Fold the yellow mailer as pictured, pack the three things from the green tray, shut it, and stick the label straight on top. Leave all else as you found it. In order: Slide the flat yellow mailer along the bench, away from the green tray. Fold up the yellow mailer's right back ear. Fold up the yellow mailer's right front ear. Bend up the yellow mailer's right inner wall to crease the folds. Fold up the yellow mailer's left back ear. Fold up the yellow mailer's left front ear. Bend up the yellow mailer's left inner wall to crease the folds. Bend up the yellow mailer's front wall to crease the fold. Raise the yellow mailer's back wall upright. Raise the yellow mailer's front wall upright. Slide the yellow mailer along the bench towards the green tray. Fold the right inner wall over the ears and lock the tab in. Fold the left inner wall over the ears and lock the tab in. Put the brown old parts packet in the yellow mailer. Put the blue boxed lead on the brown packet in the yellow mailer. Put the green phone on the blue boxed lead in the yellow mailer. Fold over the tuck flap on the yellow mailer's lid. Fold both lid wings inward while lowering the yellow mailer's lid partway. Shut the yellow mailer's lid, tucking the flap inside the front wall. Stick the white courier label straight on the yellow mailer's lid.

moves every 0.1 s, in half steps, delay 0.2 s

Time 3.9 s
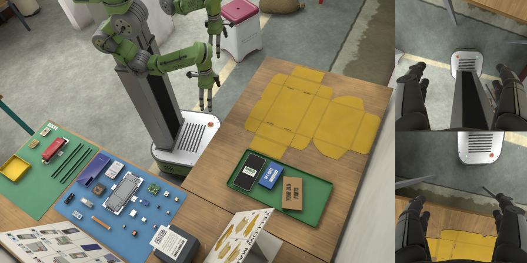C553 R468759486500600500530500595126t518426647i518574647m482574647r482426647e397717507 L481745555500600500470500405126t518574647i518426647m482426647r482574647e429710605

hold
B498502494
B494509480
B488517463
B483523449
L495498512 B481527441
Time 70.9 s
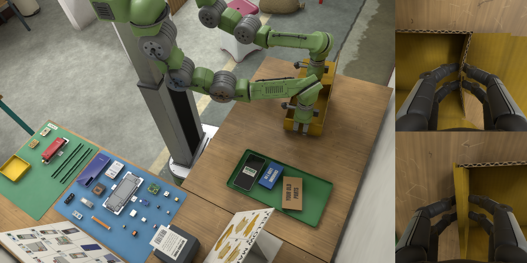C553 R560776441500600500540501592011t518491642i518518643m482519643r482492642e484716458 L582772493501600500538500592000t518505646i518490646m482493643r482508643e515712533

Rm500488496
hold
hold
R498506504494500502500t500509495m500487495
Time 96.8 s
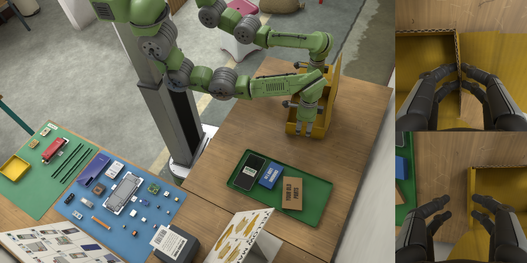C553 R559760431500600500533500594040t518472647i518528646m482528647r482472646e485707453 L582772493501600500538500592000t519504646i518490646m482493643r482507642e515712533

hold
R500500502
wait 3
R498504498
R498512496
R498514496
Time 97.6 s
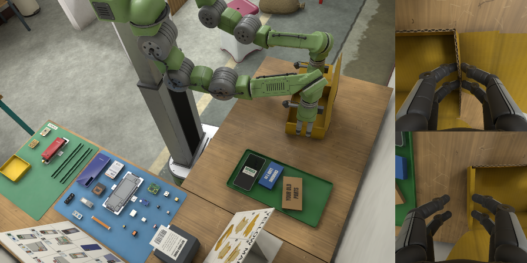C553 R559760431500600500533500594040t518472647i518528646m482528647r482472646e485707453 L582772493501600500538500592000t519504646i518490646m482493643r482507642e515712533

R496516498
R496522500
R496528500i500500501m500501501
R496534500i500501502
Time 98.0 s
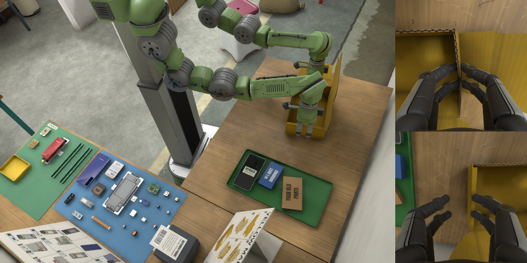C553 R559761431501600501533499594039t518472647i518528646m482527646r482472646e485708453 L581772493501600500538500592000t519504646i518490646m482493643r482507642e515712533

R494538498m500503502
R494538498i500503503
Rm500504503
Ri500504504m500505503
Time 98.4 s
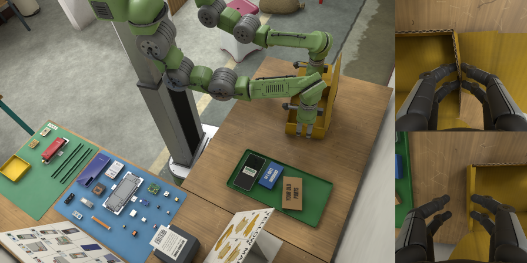C553 R560762431502600502533498594038t518472647i518526644m482526645r482472646e486708452 L581772493501600499538500592000t519504646i518490646m482493643r482507642e515712533

hold
Ri500505505m500506504
hold
R494536498i500506505m500507504 Lt500500499i500507497m500507497r500493497
R496526500498502504500 Li500503499m500503499r500498499
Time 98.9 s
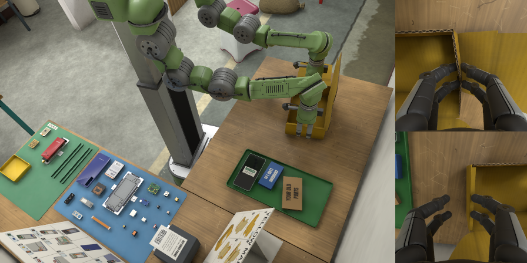C553 R560762431502600503532497595038t518472647i518526645m482526645r482472646e486708452 L581772493501600500538500592000t519504646i518490646m482493643r482507642e515712533

R498512504498502502500i500506504m500507503 L502498498t500500499i500499500m500499500r500501500
R499502510i500506503m500508502 L502496498t500499500i500498500r500501500
R503490520 L498490500t500501500i500497500m500498500r500501500
R507482541494500502500m500498499 L484460505500496500500t500502500i500497500m500498500r500502500
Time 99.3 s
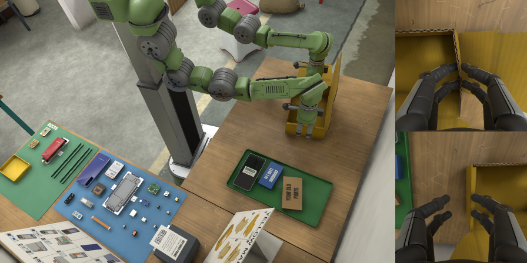C553 R560761431502600504533496594038t518472647i518526648m482530648r482472646e486708452 L581772493501600500538500592001t519506646i518489646m482492643r482509643e515712533

R512474557494500502500i500499498m500495498 L473430514498492500500t500507500i500495500m500493501r500507501
R513482573i500496497 L489426541492492503500t500515500i500489500m500485502r500515502
R519494579 L515438571484494507500t500519500i500485500m500480503r500520503
R519524571 L538454591477498511500t500520500i500482500m500478502r500522502
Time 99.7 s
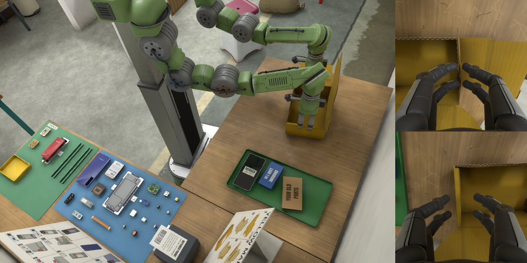C553 R563758442500600500533500594041t518472647i518530648m482529647r482472646e488705457 L579760496500600497534503594015t519514646i518483646m482484644r482516644e512709537

R517550553 L550468599475500510500t500514500m500483501r500517501
R510572529 L551490604473500510500i500493500m500491500r500509500
R501580508 L547514605471500510500m500498500r500502500
R496570500 L543530603469500510500m500502500r500498500
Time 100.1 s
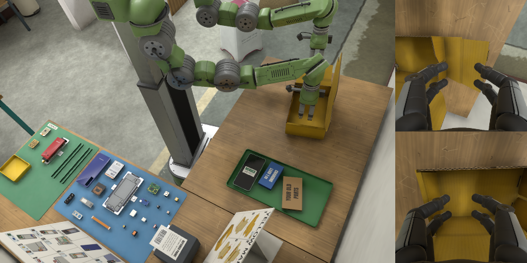C553 R567765454500600500533500594039t518472647i518528647m482529647r482472646e490706462 L588753514494598481533520592051t519533646i518466646m482464646r482536646e517705545

R494554498 L538534595471500508500
R496538498 L522522558484500505500
R496528500 L505506518
R494526498
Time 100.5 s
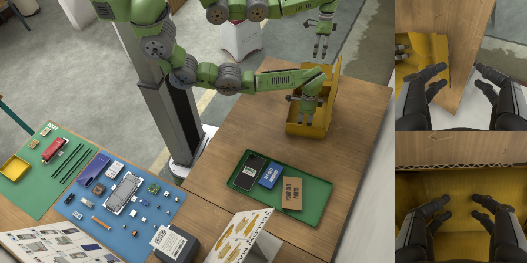C553 R567779454500600500533500594039t518472647i518528646m482528646r482472646e490711462 L597760535486591460530542585053t519535646i518466646m482464646r482536646e527704558

hold
R494526498i500502501r500500501
hold
hold
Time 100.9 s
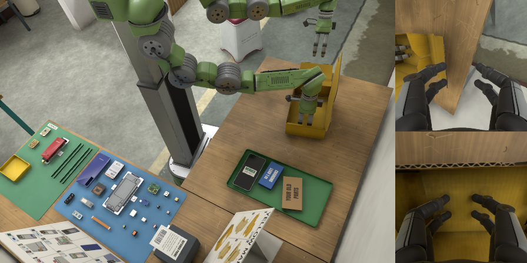C553 R567779454501600500533500594039t518472646i518527646m482528646r482472646e491711462 L597759536486591460530542585053t519535646i518466646m482464646r482535646e529704560

hold
L498500498
Rm500501501
Ri500502502
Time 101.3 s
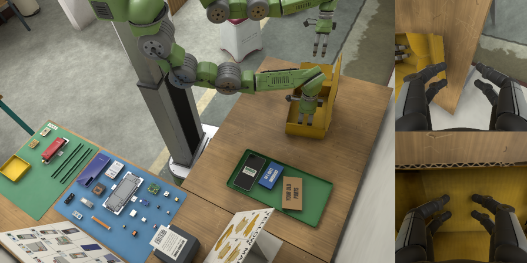C553 R567779454501600500533500594039t518472646i518527646m482528646r482472646e491711462 L597760536486591460530542585053t519535646i518466646m482464646r482535646e529704560

L500498498
Rt500501501
Ri500503502
Rr500499502 L502508496
